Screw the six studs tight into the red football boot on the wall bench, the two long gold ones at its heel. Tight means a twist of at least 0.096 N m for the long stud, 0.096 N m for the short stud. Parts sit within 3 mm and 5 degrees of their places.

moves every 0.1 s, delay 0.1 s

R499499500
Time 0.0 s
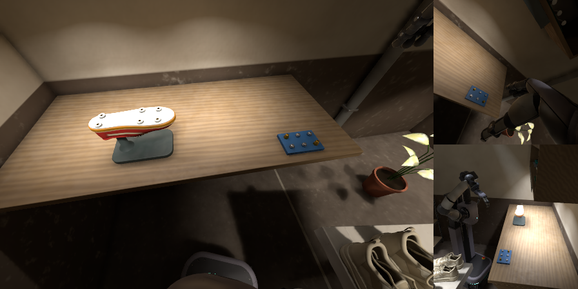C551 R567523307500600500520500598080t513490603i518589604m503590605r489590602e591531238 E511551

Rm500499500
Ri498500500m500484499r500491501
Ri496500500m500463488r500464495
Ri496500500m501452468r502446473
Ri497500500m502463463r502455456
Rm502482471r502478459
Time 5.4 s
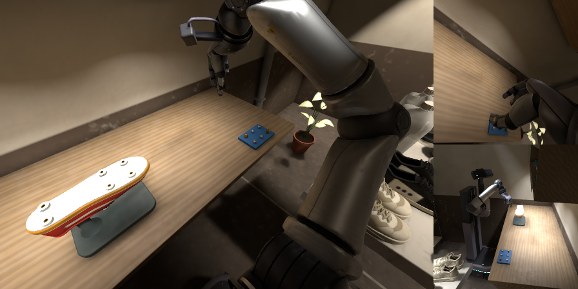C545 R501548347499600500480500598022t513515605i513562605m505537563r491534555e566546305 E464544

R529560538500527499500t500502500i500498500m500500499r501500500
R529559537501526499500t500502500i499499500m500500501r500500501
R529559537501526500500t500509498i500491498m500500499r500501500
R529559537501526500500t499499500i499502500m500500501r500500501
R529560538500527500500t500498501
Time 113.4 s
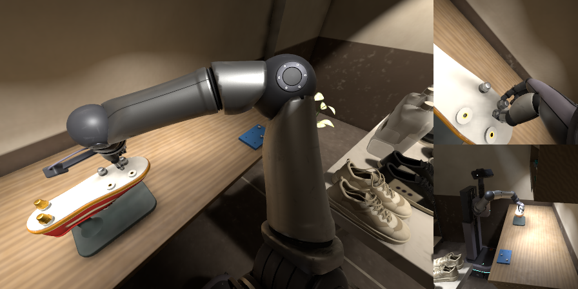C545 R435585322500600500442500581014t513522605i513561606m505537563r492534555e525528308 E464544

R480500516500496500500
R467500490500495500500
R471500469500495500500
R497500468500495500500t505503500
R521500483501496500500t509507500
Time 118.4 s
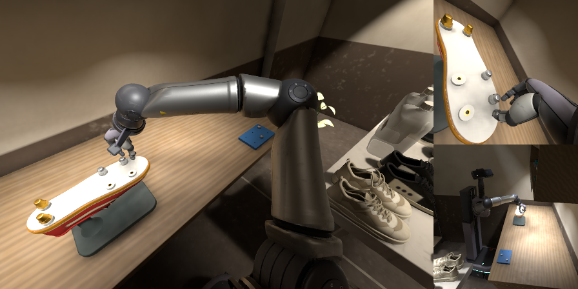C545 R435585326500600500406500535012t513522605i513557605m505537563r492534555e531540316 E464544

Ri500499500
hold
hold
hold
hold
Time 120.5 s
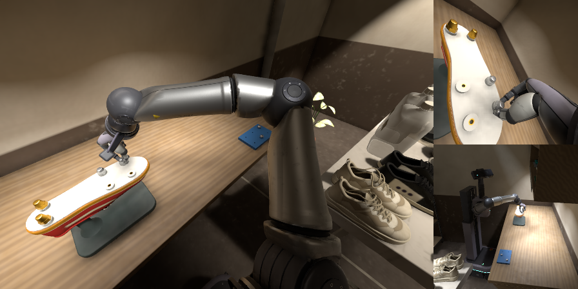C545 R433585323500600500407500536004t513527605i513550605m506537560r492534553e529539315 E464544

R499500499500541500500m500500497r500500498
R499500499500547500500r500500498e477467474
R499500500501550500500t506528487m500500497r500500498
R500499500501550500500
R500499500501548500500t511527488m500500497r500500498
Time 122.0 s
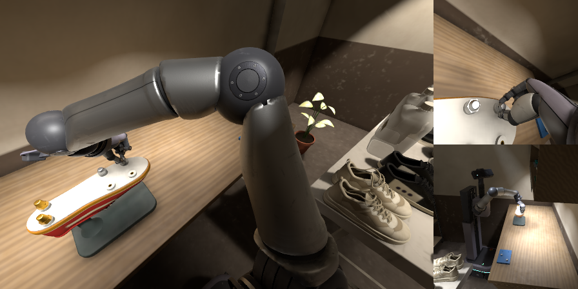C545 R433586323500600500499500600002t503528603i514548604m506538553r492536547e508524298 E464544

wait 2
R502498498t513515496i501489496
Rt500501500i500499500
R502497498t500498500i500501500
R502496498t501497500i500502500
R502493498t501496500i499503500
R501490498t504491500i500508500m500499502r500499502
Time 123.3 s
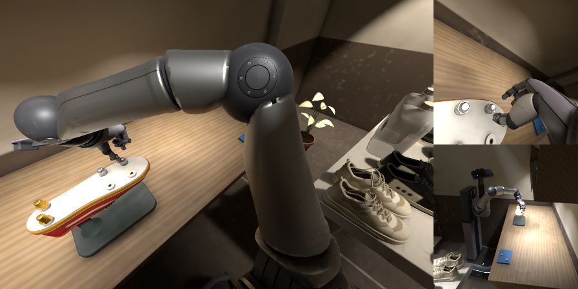C545 R435577325500600500500500600019t510518604i513561605m506538558r492534552e513522298 E464544

R538465520t502500500r500500503
R535475519m500499502
R530485516
R520493510
hold
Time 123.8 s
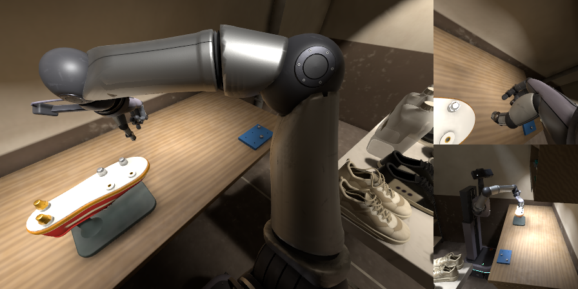C545 R448566332499600500499500600017t512518604i513561605m506536562r492534555e525521299 E464544

hold
hold
hold
R501500502500501500500
R505500513499507502500
R515501534497517505500e505510512
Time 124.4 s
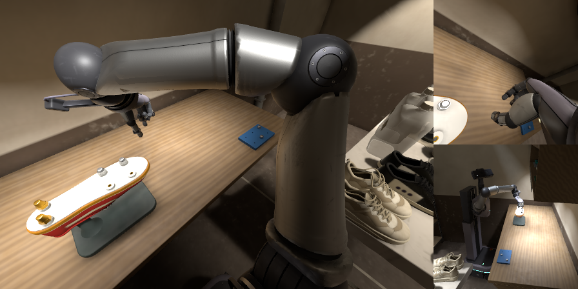C545 R450566333500600500500500600017t512518604i513560605m506536562r492534556e526521299 E464544

R532505561494531509500e509520522
R555515589492546511500e515531532
R584529608491561511500e520540538
R615546615491572508500e525548539
R644561607492580503500e529554537
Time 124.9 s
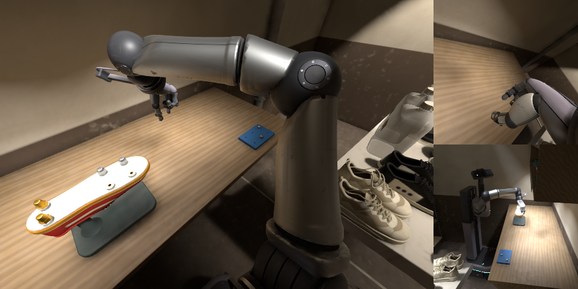C545 R468570361486599495548512587017t512518604i513560605m506536562r492534556e532532310 E464544

R665572587493583496500e532557532
R673574559494581490500e532555525
R665567531495573486500e531550518
R642554508497561484500e527541511
R607537496498545486500e521530506
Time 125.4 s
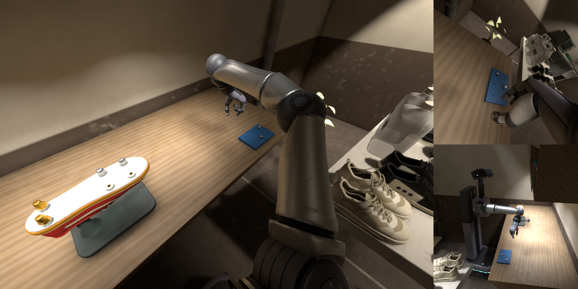C545 R528596388489599500599511502017t512518604i513560605m506536562r492534556e544552319 E464544

R567521493499528489500e512519503
R533509494
hold
hold
hold
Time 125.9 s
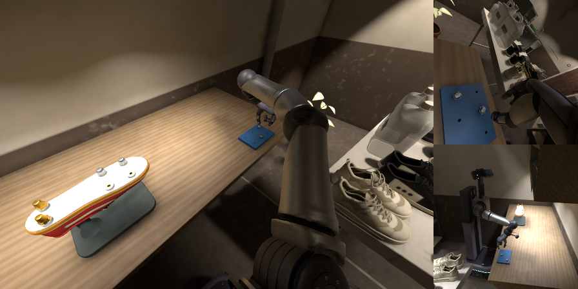C545 R551604387500600500596500471017t512518604i513560605m506536562r492534556e547557320 E464544

hold
hold
R499511499
R499524499500499500500
R499535499
R500538499
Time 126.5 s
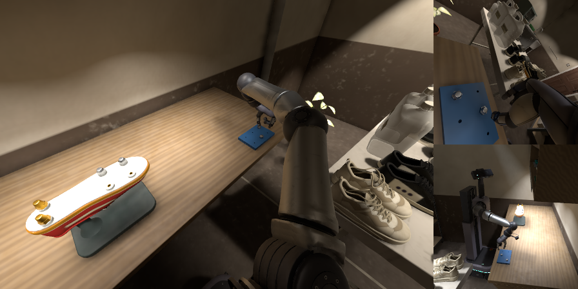C545 R550609387500600500596500471017t512518604i513560605m506536562r492534556e548558321 E464544

R500534499
R500528498
R499521499
R499516499
R499510499
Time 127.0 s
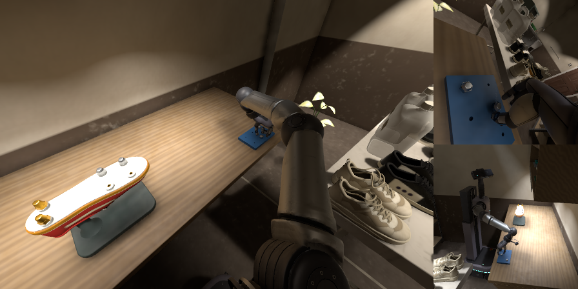C545 R551621387500600500596500471017t512518604i513560605m506536562r492534556e548562322 E464544

hold
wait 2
Rt500504500i500496500
R500501499500501500500t500505500
Ri500495500
Rt500505500i500495500
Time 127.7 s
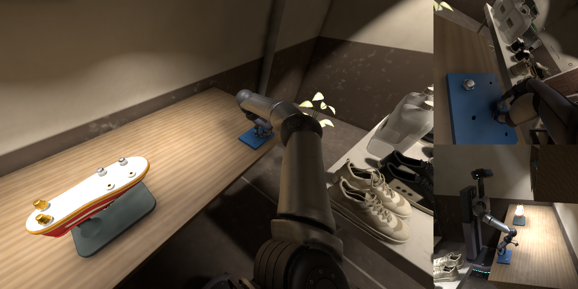C545 R551622387500600500596500471013t513522604i513558605m506536562r492534556e547563322 E464544

Rt500504500i500495500
Rt500504500i500494500
Rt500504500i500494500
Rt499500500i501493500
Rt500499500i501492500
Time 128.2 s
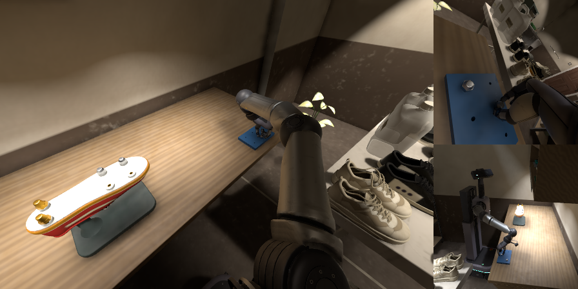C545 R551621387501600500595499470007t513526605i513554606m506536562r492534556e547563322 E464544

R499501499500500501500i501491499
Ri501490499
Rt500505499i501492498
Rt501511497i502490496m500500499r500500498
Rt501515496i502487495m500500497
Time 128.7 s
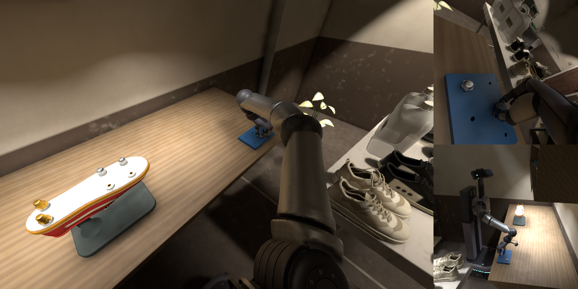C545 R551621387500600500595500470006t513524605i513549607m506536562r492534555e548563322 E464544

R499501500500499500500t501515496r500500497
Ri502487495m500500497
Rt501512497m500500497r500500498
Rr500500498
hold
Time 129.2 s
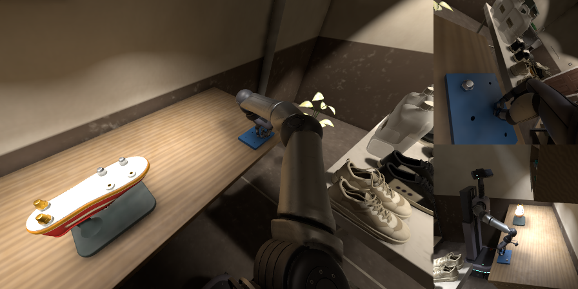C545 R551621387500600500596500471005t512525605i513549606m506536557r492534552e548563322 E464544

Rm500500497r500500498
hold
Rr500500498
R499498500m500500498r500500498
R498493499500499501500
R496486497500495501500
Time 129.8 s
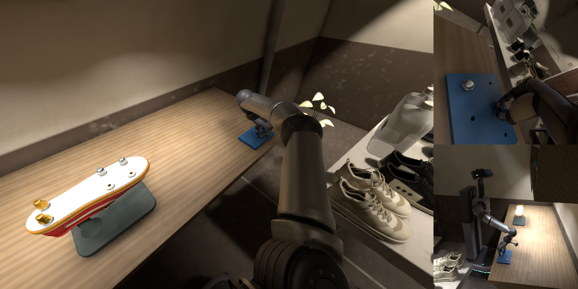C545 R551621387500600500596500471005t512525605i513549606m506537554r492534549e548563322 E464544

R492479494500489500500t501513496m500501499r500501499
R483475487500483500500
R475474481500478500500
R469474477500475500500
R465475474500473500500t502513496r499501499
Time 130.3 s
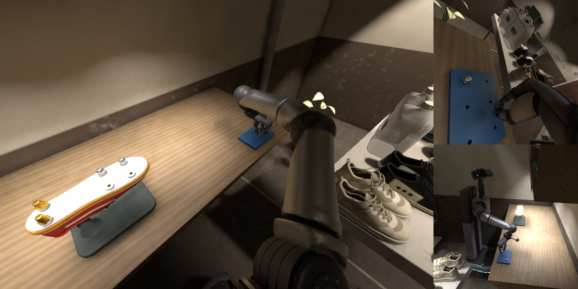C545 R545614383500600500599500488006t512525605i513549606m506538553r492535548e555557317 E464544

R464476473500473500500
R462477472500472500500
R462477472500473500500e512487488
R461478471500473500500e509486489
R461478471500473500500
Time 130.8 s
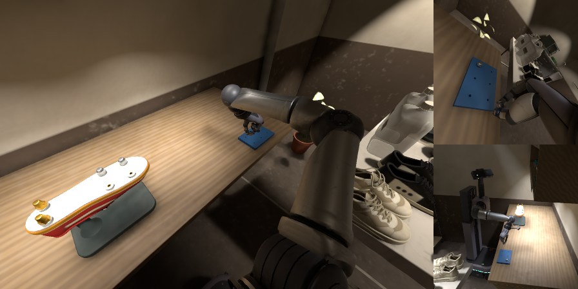C545 R531605373500600500597500525006t513525605i513549606m506538553r491536547e561553313 E464544

R461479471500473500500
R462480472500472500500
R462480472500472500500
R461481472499472500500
R460481471499473500500
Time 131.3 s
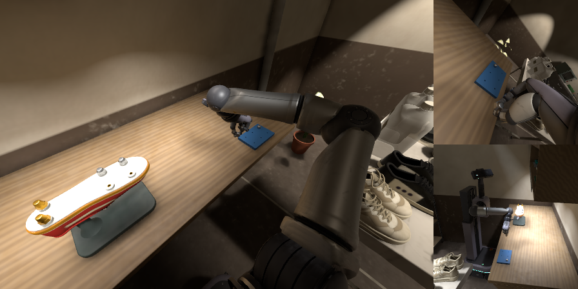C545 R517597363500600501582500558006t513525605i513549606m506538553r491536547e562549310 E464544

R460481471500473500500
R461481471500473500500
R461482471500473500500e495492498
R461482471500472500500e494494500
R460483471500472500500
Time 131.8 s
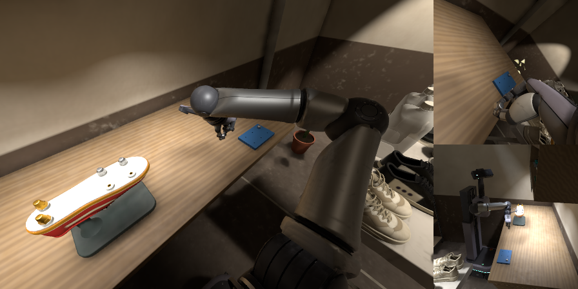C545 R501590353500600500556499583006t513525605i513549606m506538553r491536547e560545309 E464544

R460483471499472500500
R460483471499473500500
R460483470500473501500
R460484470500473501500
R460485470500472501500
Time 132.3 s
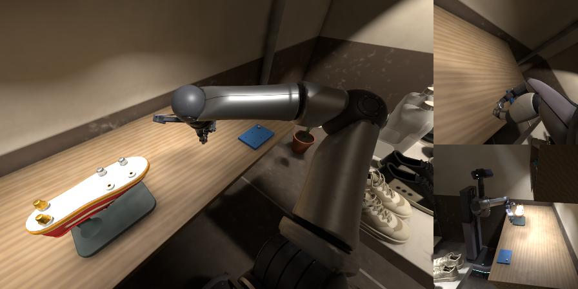C545 R486584342500600500522500598006t513525605i513549606m506538553r491536547e556540308 E464544

R459485471500472500500
R459486471500472500500
R459486471500473500500
R459486470500473500500
R459487470500473500500
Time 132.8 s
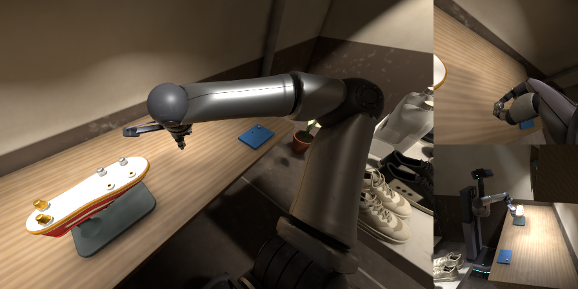C545 R471579331500600500486500599006t513525605i513549606m506538553r491536547e550535308 E464544

R459488470499472500500
R459489470499472501500
R458490470500472501500
R458492470500473501500
R458493469500473500500
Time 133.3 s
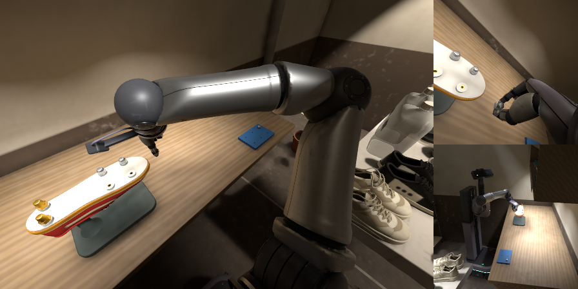C545 R455575320500600500451500587006t513525605i513549606m506538553r491536547e541532308 E464544

R458495469500473500500
R458498469500472500500
R460502471500472501500
R463506473500473501500
R470511478500476501500
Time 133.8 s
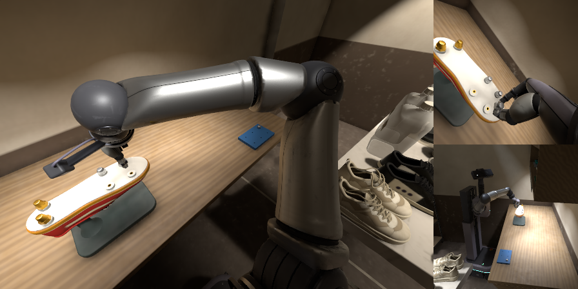C545 R439574309500600500423500564006t513525605i513549606m506538553r491536547e531531310 E464544

R478513483500480501500
R486511489500486500500
hold
hold
hold
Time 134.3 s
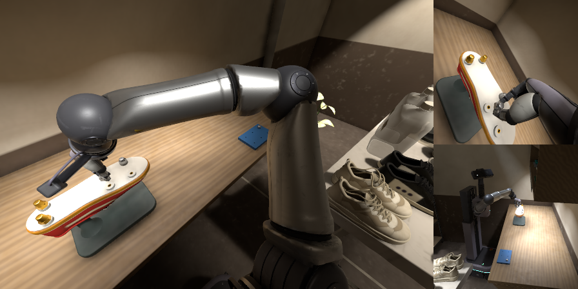C545 R432577304500600500411500546006t513525605i513549606m506538553r491536547e527533311 E464544

hold
hold
R499507500
R498514501
R498518501
R498517500
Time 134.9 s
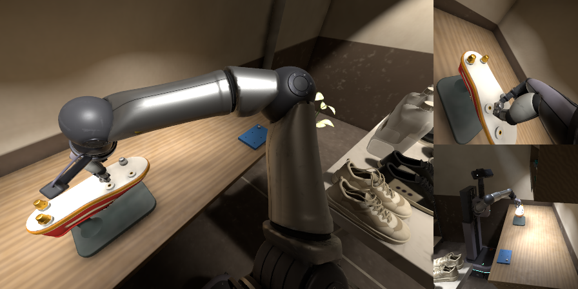C545 R432580305500600500411500545006t513525605i513549606m506538553r491536547e526534312 E464544

R499513499
R499509499
R499506499
R499503499500504500500
R500502499500522500500
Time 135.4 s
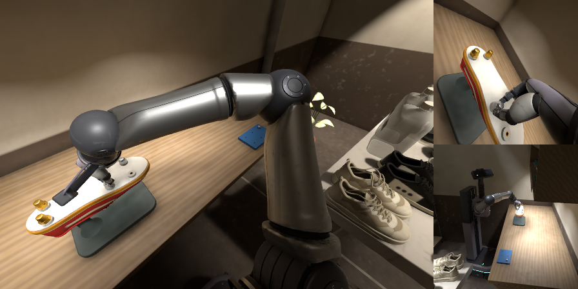C545 R431584305500600500411500545006t513525605i513549606m506538553r491536547e526535313 E464544

R500501499500544500500
R500500499500562500500
R499500499500567500500
R499500499501552500500
R499500499501532500500
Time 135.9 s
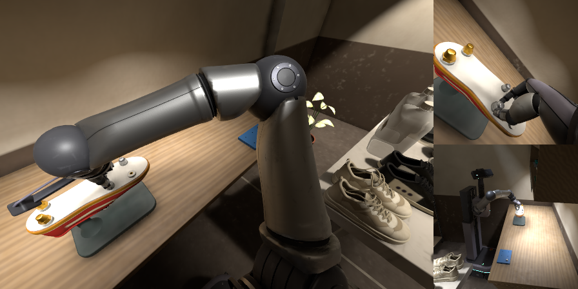C545 R431585305500600499453501588006t512525604i513549606m506538553r491536547e514525303 E464544

hold
hold
hold
hold
R499499499t502510497i501491497
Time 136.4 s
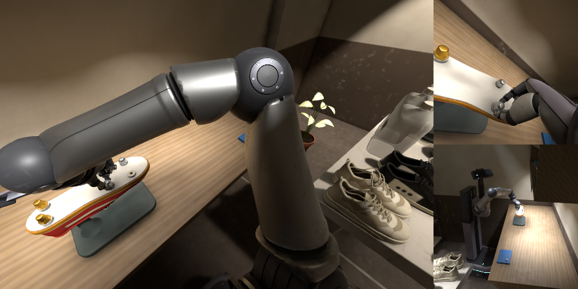C545 R431585305500600500471500596006t511525604i513550606m506538553r491536547e511524300 E464544

Rt501503499i501497499
R499499498t500499500i500501500
Rt500498500i500502500
R498499498t500497500i499503500
R495499497t500496500i499504500
R485499494t501497500i499506499m500499504r500499504
R477499490t501500500i500504499
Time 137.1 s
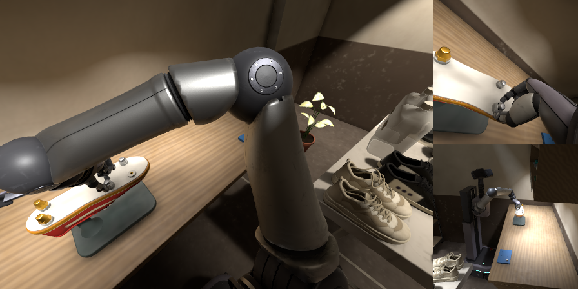C545 R430584304500600500471500596013t511521604i512555606m506537553r491536547e509524300 E464544

R492500486500499500500m499499507r500500505
R515500487t501502500r501499505
R534500502m500501503
R537499519i500499500m500500502r501499503e538498511
R513500527500499500500m500500502
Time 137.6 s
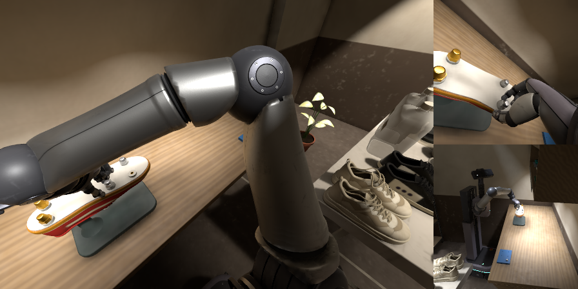C545 R434584303500600500470500595014t512522604i513561606m505537560r492534554e513523300 E464544

R486500521i499494499m500500502r500500501
R466500500i500498500
R463500481
R486500472501499500500t506503500
R513501477t508507500
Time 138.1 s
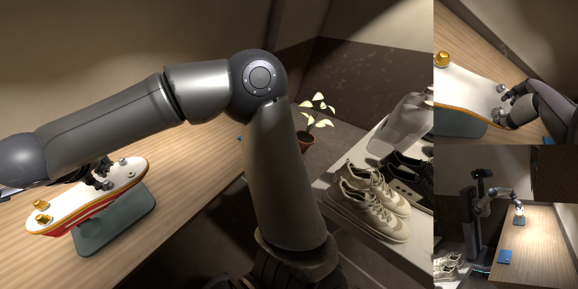C545 R427584304500600500469500595013t511520605i513556606m505537562r492534555e507524299 E464544

R534500498t502502500
R537499518500499500500
R513500527
R486499521i499495499
R465500500500499500500
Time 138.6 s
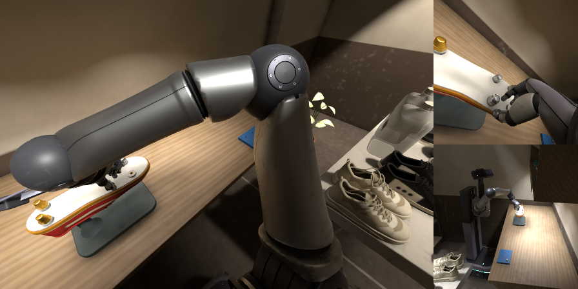C545 R434584307500600500468500595011t513522605i513557606m505537562r492534555e514524301 E464544

R463500480
R486500472
R514501478t507507500
R534500499500499500500t502502500
R536499519t500501500
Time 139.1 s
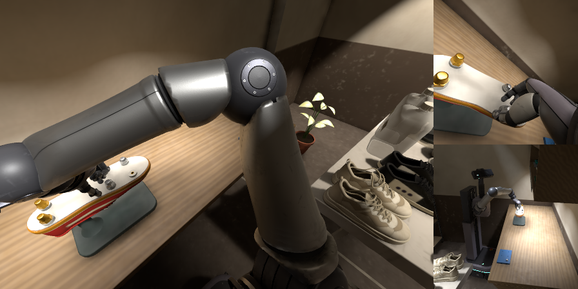C545 R431584301499600500466500594012t513523605i513558606m505537562r492534555e511523300 E464544

R512500527
R485499520i500495499
R466500499i500499500
R464501479500499500500
R487500471t506503500
